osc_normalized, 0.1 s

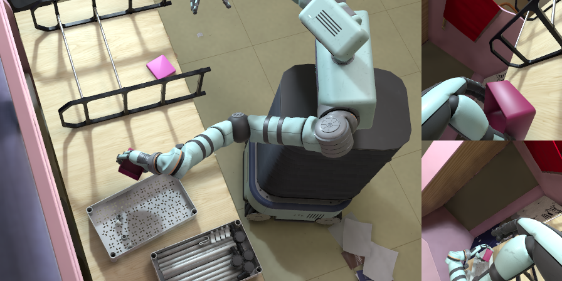R 490 -120 397, -18 98 -11, 98 17 -10, 81, tips 13 -10 103, 18 89 104, 3 90 105. L 692 295 135, 23 -2 -97, -92 31 -23, 65, tips 13 -1 104, 17 -78 105, 3 -79 105. Camera 625 974 1890, -9 -40 -91, -99 -3 11

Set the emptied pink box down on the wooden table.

[0.000, -0.002, 0.000, 0.000, 0.000, 0.000, -1.00, 0.000, 0.000, 0.000, 0.000, 0.000, 0.000, 0.000, 0.000, 0.000, 0.005, -0.049, -0.012, 0.143, -0.021, -0.048, -0.25, 0.000, 0.000, 0.000, 0.000, 0.000, 0.000, 0.000, 0.000, 0.000]
